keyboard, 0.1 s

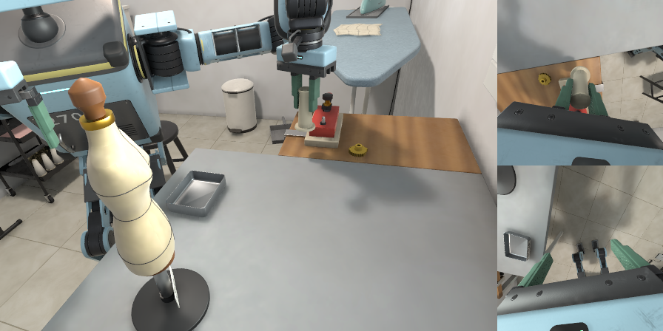R -395 218 425, 0 100 0, -97 0 -23, 110. L 96 286 640, 0 100 0, -76 0 66, 27. Base. Camera 410, -5 56 83, 100 10 0

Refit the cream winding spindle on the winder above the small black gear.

L> d2 r3 w3 q1 x10
